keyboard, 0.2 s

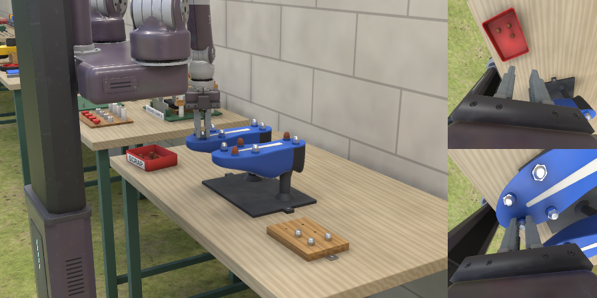R -62 451 1604, 0 100 0, 99 0 14, 16. L -184 408 1872, 0 100 0, 100 0 7, 30. Base. Camera 641, 0 30 95, 100 1 0

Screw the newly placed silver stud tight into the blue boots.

R> x16
